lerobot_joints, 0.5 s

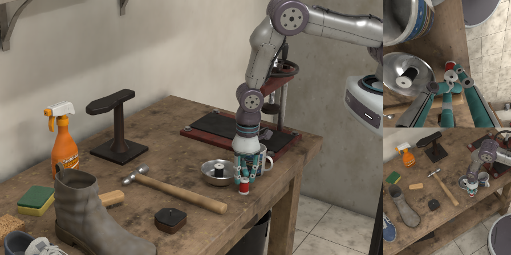R joints 6 67 102 11 -96, 418 -37 52, 0 0 -100, 1 100 0, 28, tips 0 20 104, 18 10 132, -19 11 132. Torso joints 837. Camera 879 1308 846, -20 -88 -42, -98 21 3
{"j1.pos": 6.0, "j2.pos": 66.9, "j3.pos": 101.8, "j4.pos": 11.4, "j5.pos": -95.5, "grip.pos": 24, "thumb_x.pos": 0.0, "thumb_y.pos": 19.7, "thumb_z.pos": 104.1, "index_x.pos": 18.0, "index_y.pos": 10.4, "index_z.pos": 131.6, "middle_x.pos": -18.9, "middle_y.pos": 10.9, "middle_z.pos": 132.1, "t1.pos": 837.1}

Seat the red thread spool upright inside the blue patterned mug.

{"j1.pos": 6.2, "j2.pos": 59.7, "j3.pos": 105.7, "j4.pos": 14.7, "j5.pos": -95.7, "grip.pos": 12, "thumb_x.pos": 0.0, "thumb_y.pos": 22.0, "thumb_z.pos": 95.1, "index_x.pos": 11.9, "index_y.pos": 6.7, "index_z.pos": 130.4, "middle_x.pos": -12.7, "middle_y.pos": 7.9, "middle_z.pos": 130.8, "t1.pos": 837.1}
